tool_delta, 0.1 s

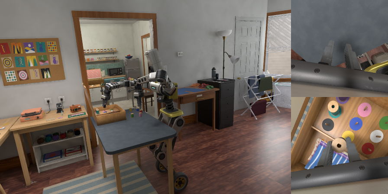R -488 461 1873, -34 93 14, 40 0 92, 29. L -84 404 1544, -1 100 0, 36 0 93, 26. Base. Camera 1416, -2 21 98, 100 7 0

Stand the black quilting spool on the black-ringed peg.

R529481519501501497491 L500500500500500500500 B500500500
